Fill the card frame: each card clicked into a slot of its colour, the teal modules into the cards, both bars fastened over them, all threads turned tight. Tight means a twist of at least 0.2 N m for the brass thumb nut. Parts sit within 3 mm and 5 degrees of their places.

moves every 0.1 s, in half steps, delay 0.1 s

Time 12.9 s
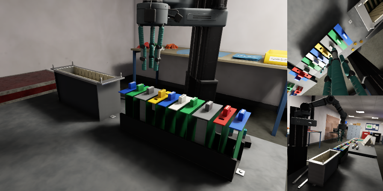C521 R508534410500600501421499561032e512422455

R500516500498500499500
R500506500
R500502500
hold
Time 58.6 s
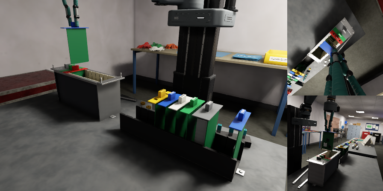C521 R419501476501600500421500562019e471410497

R497522501
R503510499500500500500
R502504501
hold
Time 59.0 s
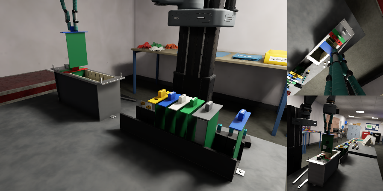C521 R419504476500600500421500562019e470411497

R500502500
hold
hold
R500498500
R500500500
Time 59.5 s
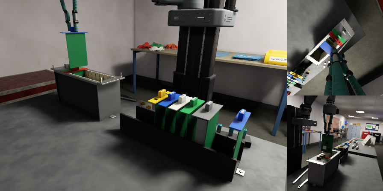C521 R419504476500600500421500562019e470411497

R502514501
R504530502
R503530504
R502524501
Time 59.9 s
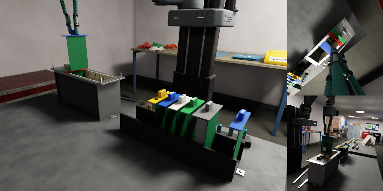C521 R419509476500600500421500561019e469412497

R502520501
R502518501
R500514500
hold
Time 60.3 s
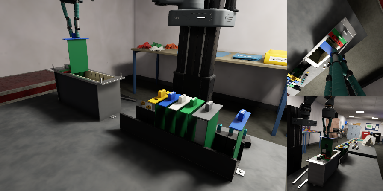C521 R420511477499600499421500562019e469413497

hold
R499504497
R499494497
R501486498
